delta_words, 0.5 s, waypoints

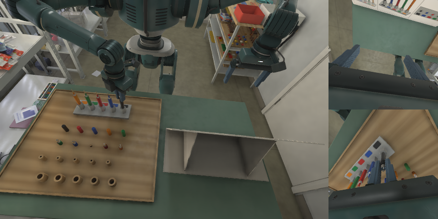R -138 496 417, -1 100 1, 82 1 -57, 12. L 327 377 429, 0 100 0, -100 0 6, 110. Base. Camera 1420, 7 80 59, 100 -9 0

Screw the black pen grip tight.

R right 0 ccw 3 open 15 L right 0 B500500500
